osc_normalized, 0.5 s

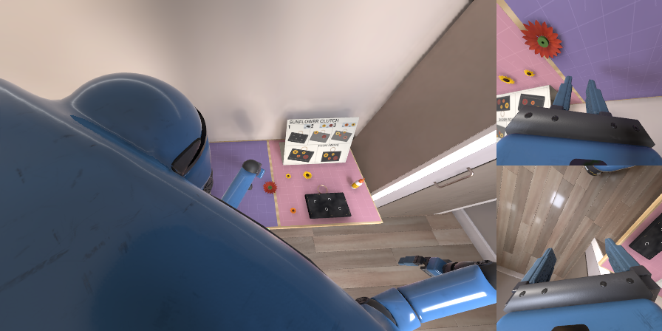R 488 -416 236, 0 0 -100, 0 100 0, 94. L 428 322 112, 40 13 -91, -29 96 1, 29. Base. Head 45 60. Camera 77 47 954, 35 35 -87, 71 -71 0

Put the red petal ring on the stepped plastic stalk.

[0.000, 0.000, 0.000, 0.000, 0.000, 0.000, -1.00, 0.110, -0.505, -0.270, 0.005, 0.007, -0.207, 0.38, 0.000, 0.000, 0.000, 0.000, 0.000]
